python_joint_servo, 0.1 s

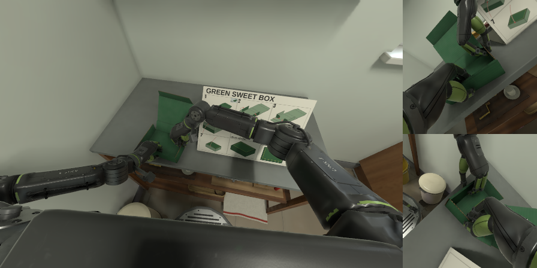R joints 63 4 -83 73 78 -59 -27, 423 126 859, -4 -11 -99, -3 99 -11, 0, tips 19 40 123, 22 52 125, 4 48 123, -11 44 120, -27 49 109. L joints 23 72 -73 128 -14 -44 83, 367 235 843, 25 -6 -97, -93 25 -26, 10, tips 15 -42 123, 21 -67 125, 4 -67 125, -12 -67 122, -27 -87 110. Torso joints 476. Base. Head 5 55. Camera 91 8 1434, 57 5 -82, 9 -100 0
right.servo_j([1.096, 0.071, -1.452, 1.273, 1.370, -1.035, -0.479])
right.gripper.move(0.000)
right.move_thumb(0.019, 0.040, 0.123)
right.move_index(0.022, 0.052, 0.125)
right.move_middle(0.004, 0.048, 0.123)
right.move_ring(-0.011, 0.044, 0.120)
right.move_little(-0.027, 0.049, 0.109)
left.servo_j([0.407, 1.257, -1.267, 2.242, -0.252, -0.772, 1.455])
left.gripper.move(0.010)
left.move_thumb(0.015, -0.042, 0.123)
left.move_index(0.021, -0.067, 0.125)
left.move_middle(0.004, -0.067, 0.125)
left.move_ring(-0.012, -0.067, 0.122)
left.move_little(-0.027, -0.087, 0.110)
torso.move(0.476)
base.move(0.000, 0.000, 0.000)
head.move(0.086, 0.961)

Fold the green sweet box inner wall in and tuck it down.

right.servo_j([1.082, 0.071, -1.462, 1.261, 1.363, -1.026, -0.487])
right.move_thumb(0.020, 0.074, 0.104)
right.move_index(0.019, 0.031, 0.115)
right.move_middle(0.005, 0.041, 0.120)
right.move_ring(-0.012, 0.043, 0.119)
left.servo_j([0.325, 1.259, -1.276, 2.213, -0.586, -0.753, 1.685])
left.gripper.move(0.000)
left.move_thumb(0.020, -0.075, 0.104)
left.move_index(0.021, -0.052, 0.120)
left.move_middle(0.005, -0.061, 0.122)
left.move_ring(-0.012, -0.063, 0.120)
left.move_little(-0.028, -0.088, 0.110)
